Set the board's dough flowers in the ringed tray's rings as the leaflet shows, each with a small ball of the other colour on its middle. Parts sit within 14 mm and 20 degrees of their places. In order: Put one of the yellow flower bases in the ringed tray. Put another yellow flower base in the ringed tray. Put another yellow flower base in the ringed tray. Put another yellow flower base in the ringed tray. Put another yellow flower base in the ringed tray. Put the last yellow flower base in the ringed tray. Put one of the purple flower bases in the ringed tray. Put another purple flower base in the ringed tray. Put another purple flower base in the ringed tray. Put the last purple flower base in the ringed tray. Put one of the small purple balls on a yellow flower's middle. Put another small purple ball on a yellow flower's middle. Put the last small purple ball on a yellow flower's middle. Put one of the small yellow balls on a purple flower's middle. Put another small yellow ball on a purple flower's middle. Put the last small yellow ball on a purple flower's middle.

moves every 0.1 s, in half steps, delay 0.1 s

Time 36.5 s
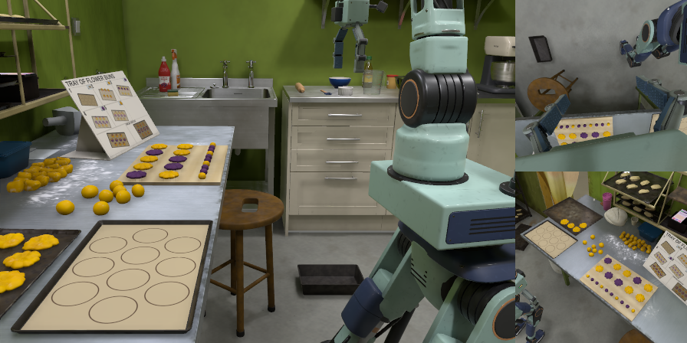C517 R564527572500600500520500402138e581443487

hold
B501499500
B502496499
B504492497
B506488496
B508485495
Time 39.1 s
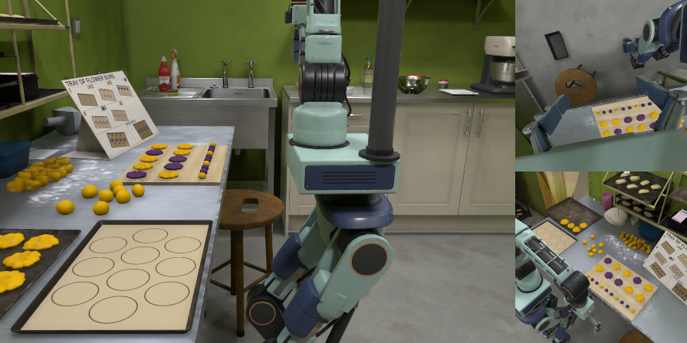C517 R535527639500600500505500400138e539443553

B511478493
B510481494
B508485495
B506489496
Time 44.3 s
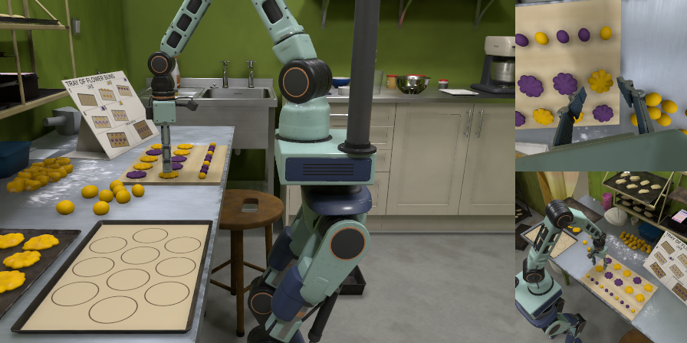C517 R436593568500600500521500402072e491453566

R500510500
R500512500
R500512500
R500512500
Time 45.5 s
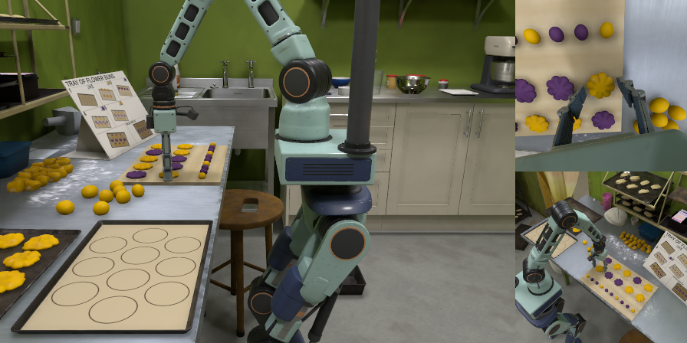C517 R436599568500600500521500402072e487456567

R500500500
hold
hold
hold
hold
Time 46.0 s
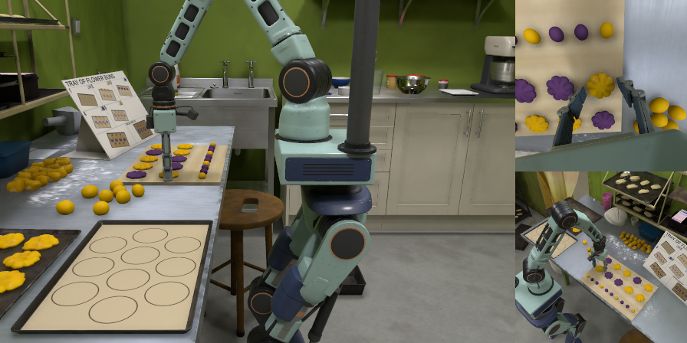C517 R436599568500600500521500402072e487457567

hold
R500500500500500500471
hold
R500500500
R499502501
hold
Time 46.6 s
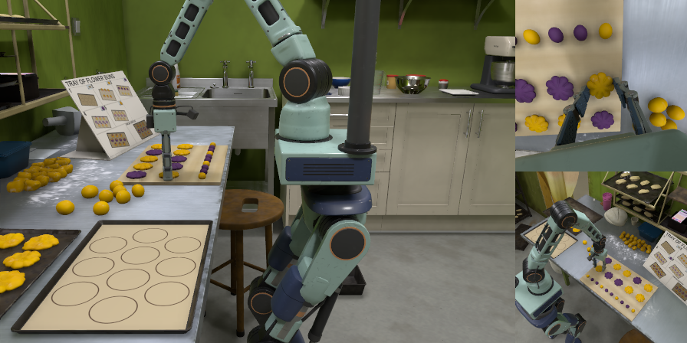C517 R437599568500600500521500402049e487456567

R500504500500500500497
hold
hold
hold
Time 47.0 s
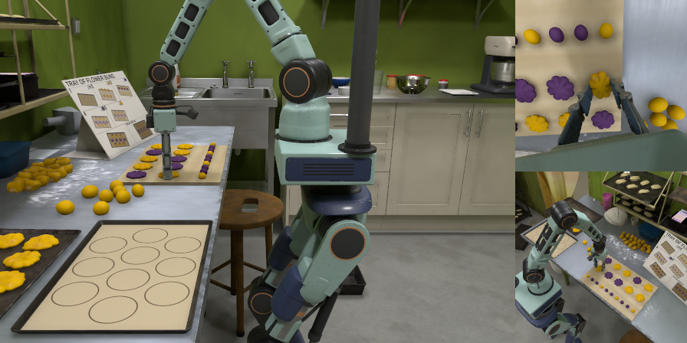C517 R436599568500600500521500402042e487456567

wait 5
R500496500
R500484500
R500466500
R500450500
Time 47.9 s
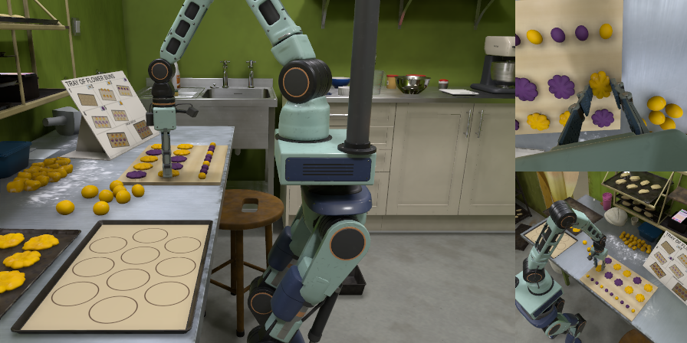C517 R436596568500600500521500402041e488456567

R500454500
R500478500
hold
hold
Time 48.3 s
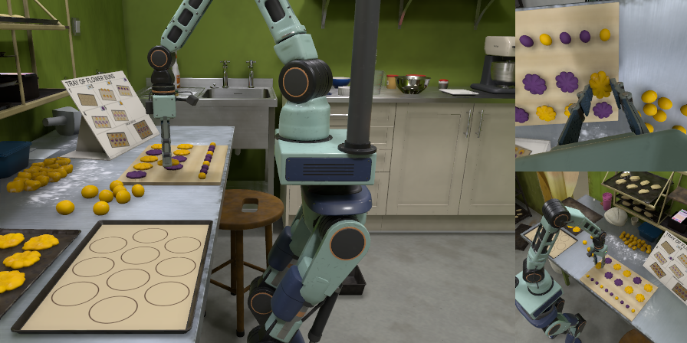C517 R436589568500600500521500402041e494452565

hold
R503490481
R507482460
R514482429
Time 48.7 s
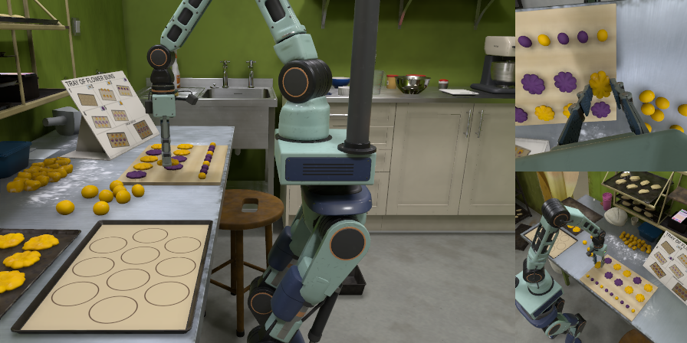C517 R437588566500600500521500402041e494451564

R517486404500498500500
R520492391
R522496387
R519500387500498500500
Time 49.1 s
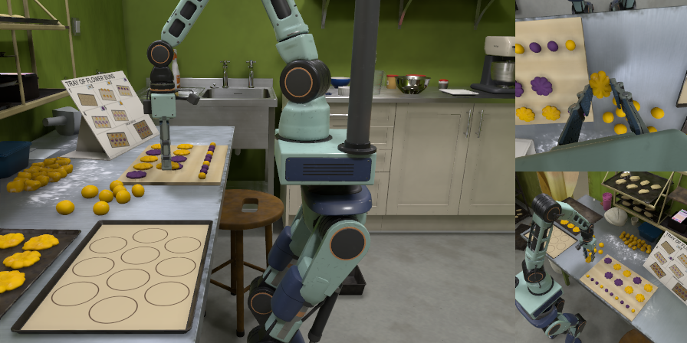C517 R441585545500600500522500402041e497448555

R520500386
R520500389499498499500
R522500387
R520500389497498500500
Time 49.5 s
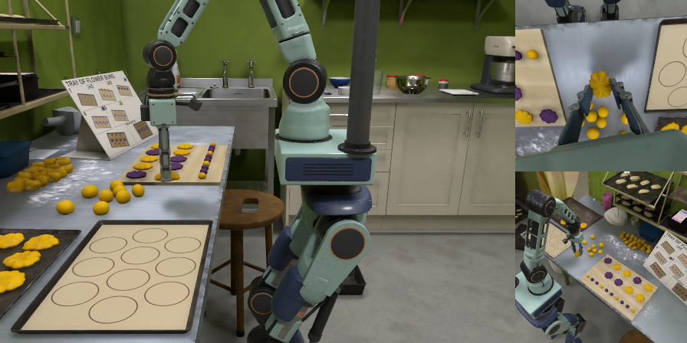C517 R446585520500600501523501403041e497447545

R520500389
R520500389497498500500
R522500387499498499500
R520500389499498499500e477516460
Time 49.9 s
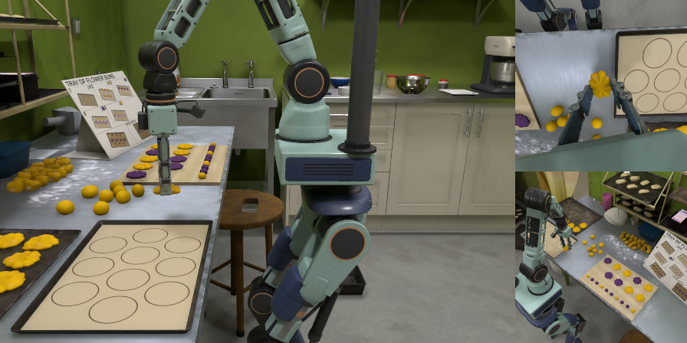C517 R450585496500600501525501403041e494449536

R522500387e477518457
R522500387497498500500e479520451
R520500386e482522446
R520500389499498501500e482524443
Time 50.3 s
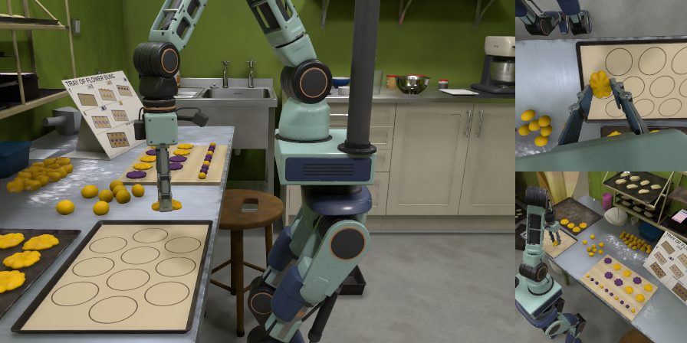C517 R455585472500600500526500403041e489453526

R520500389e483528441
R520500389499498499500
R522500387499498499500
R522504390
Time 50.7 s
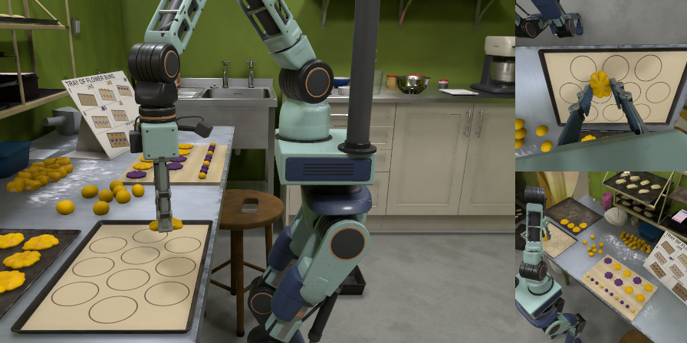C517 R459585447501600501527501404041e485459512

R522510390497498500500
R518524397
R517534407499498501500
R513540436
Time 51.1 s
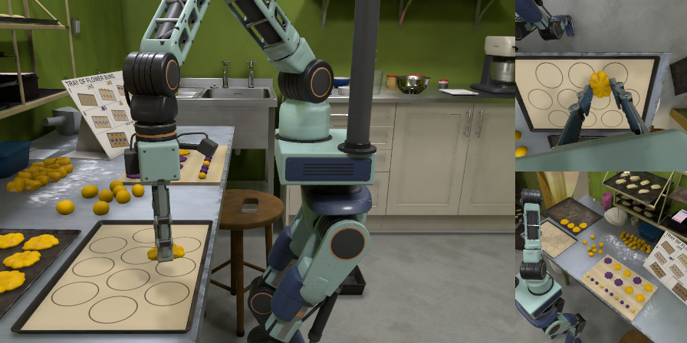C517 R464589424501600501528501404041e484469497

R506538467
R498524493
R499508499
hold
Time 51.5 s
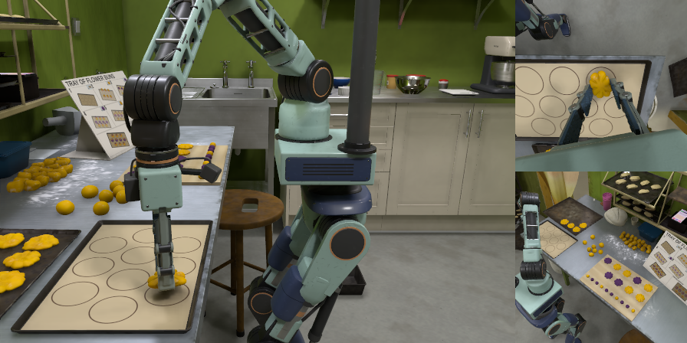C517 R465595417500600501529501404041e483477488

hold
hold
R500504500
R500508497
R500510497
